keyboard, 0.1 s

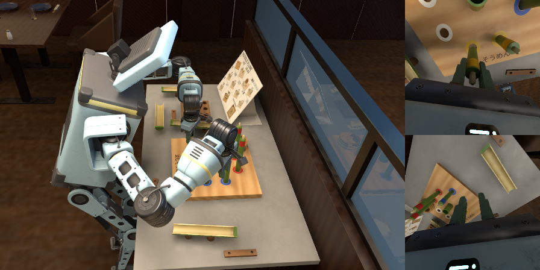R 124 873 844, 12 98 14, -52 18 -83, 26. L -4 1038 1208, 0 100 0, -42 0 -91, 25. Base. Camera 1193, 3 64 77, 100 -5 0

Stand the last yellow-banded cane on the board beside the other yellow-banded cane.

L> f5 x24
